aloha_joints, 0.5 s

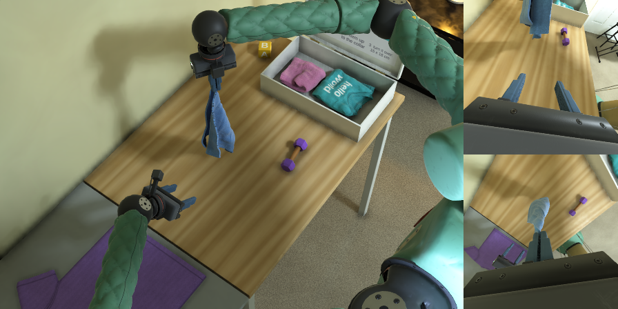R joints 81 33 -73 96 83 -103 91, 819 -99 392, 0 -1 -100, -49 -87 1, 2. L joints 72 52 -94 101 121 -38 -62, 761 125 173, 5 -78 -62, -100 -6 0, 60. Torso joints 795. Base. Camera 0 697 1670, 41 -41 -81, -75 -66 -4
[1.261, 0.900, -1.640, 1.768, 2.105, -0.661, -1.078, 0.54, 1.417, 0.579, -1.275, 1.679, 1.452, -1.795, 1.583, 0.02, 0.795, 0.000, 0.000, 0.000]

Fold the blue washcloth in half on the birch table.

[1.122, 0.849, -1.481, 1.684, 2.283, -0.664, -1.276, 0.55, 1.402, 0.578, -1.255, 1.685, 1.437, -1.800, 2.142, 0.00, 0.794, 0.000, 0.000, 0.000]
